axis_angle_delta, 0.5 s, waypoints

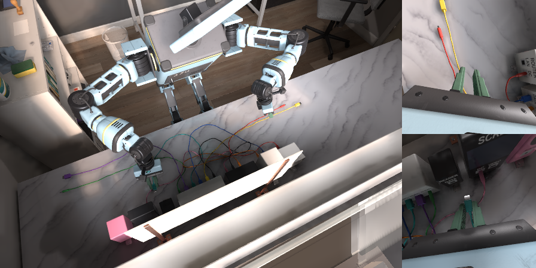R 612 -392 70, 41 -7 -91, -14 -99 1, 16. L 511 276 86, 18 38 -91, 91 -42 0, 19. Base. Camera 987 -332 1069, -45 21 -87, 42 91 0

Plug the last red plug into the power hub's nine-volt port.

right position: 3.0 2.3 -1.3; rotation: 0.05 -0.03 1.00 7.7; gripper: 0.0
left position: -4.8 11.9 0.0; rotation: -0.01 0.01 1.00 26.3
base: 0.0 0.0 0.0
